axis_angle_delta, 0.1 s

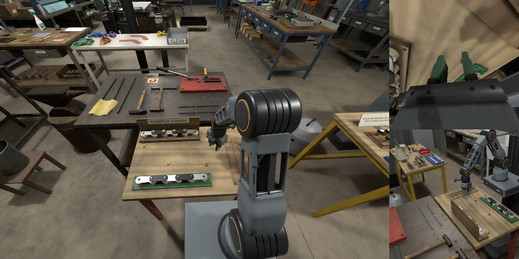R 457 32 94, -1 1 -100, -75 -66 0, 32. Base. Camera 18 163 724, 66 -3 -75, -5 -100 0

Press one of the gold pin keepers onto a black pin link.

position: 4.2 -4.6 -0.1; rotation: -0.03 -0.01 1.00 11.5
base: 0.0 0.0 0.0
